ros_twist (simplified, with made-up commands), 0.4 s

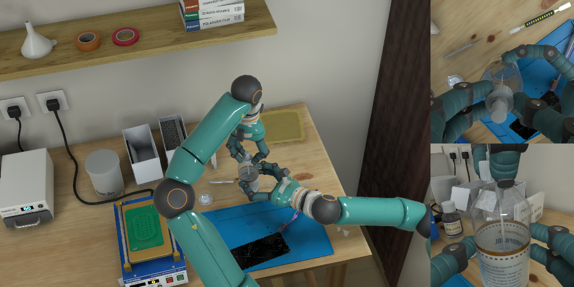R 515 297 108, 49 85 -17, 87 -50 1, 47, tips 0 -32 145, 12 32 146, -12 32 146. L 520 304 182, 0 1 -100, -34 -94 -1, 18, tips 0 17 145, 12 -17 146, -12 -18 147. Camera -478 150 1315, 67 16 -73, 16 -98 -7

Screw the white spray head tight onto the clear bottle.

right_twist: {linear: {x: 0.000, y: 0.000, z: 0.000}, angular: {x: 0.00, y: 0.00, z: 0.00}}
right_gripper: {position: 0.033}
right_thumb: {thumb_x: 0.000, thumb_y: 0.000, thumb_z: 0.000}
right_index: {index_x: 0.000, index_y: 0.000, index_z: 0.000}
right_middle: {middle_x: 0.000, middle_y: 0.000, middle_z: 0.000}
left_twist: {linear: {x: -0.001, y: 0.002, z: -0.001}, angular: {x: -0.02, y: 0.02, z: -1.85}}
left_gripper: {position: 0.003}
left_thumb: {thumb_x: 0.000, thumb_y: 0.000, thumb_z: 0.000}
left_index: {index_x: 0.000, index_y: 0.000, index_z: 0.000}
left_middle: {middle_x: 0.000, middle_y: 0.000, middle_z: 0.000}
